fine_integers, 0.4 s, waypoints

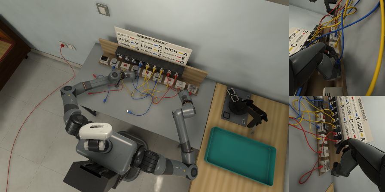R 569 -297 1005, 48 -26 -84, 65 74 14, 16, tips 18 23 107, 26 69 109, 6 44 75, -13 40 67. L 652 153 833, 64 -3 -76, -23 95 -23, 3, tips 16 -32 107, 25 -57 109, 6 -45 64, -14 -43 56. Base. Camera 95 -193 2108, 31 14 -94, 41 -91 0
56923,-29660,100539,9583,23877,-835,1631,1764,2344,10710,2598,6896,10867,560,4354,7513,-1308,3995,6657,65191,15285,83278,-3898,24190,-1843,258,1622,-3167,10746,2482,-5689,10943,560,-4460,6355,-1361,-4334,5613,0,0,0

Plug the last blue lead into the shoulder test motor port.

56943,-29667,100520,9583,23878,-834,1632,1767,2256,10755,2577,6901,10862,560,4355,7525,-1331,4029,6603,65650,15352,83372,-3913,24182,-1840,0,2022,-5067,9846,2382,-3990,9743,560,-4458,6366,-1353,-4343,5616,2,0,0
